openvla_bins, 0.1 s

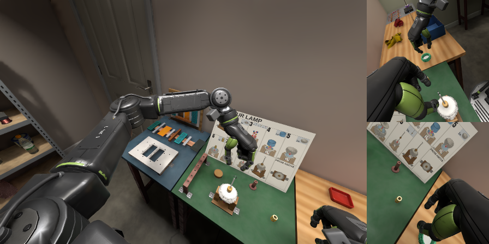R 377 310 362, -1 80 60, 40 -55 73, 14, tips 15 26 124, 15 67 126, 6 44 74, -10 40 66, -21 39 59. L 175 140 426, -11 93 35, -85 -27 45, 17, tips 15 -25 124, 15 -68 125, 6 -44 75, -10 -40 66, -21 -39 59. Base. Camera 634, 0 -79 -61

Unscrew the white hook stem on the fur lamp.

128 128 128 128 128 128 39 128 128 128 128 128 128 128 128 128 128 128 128 128 128 128 129 129 129 130 129 130 44 128 128 128 128 128 128 128 128 128 128 128 128 128 128 128 128 128 128
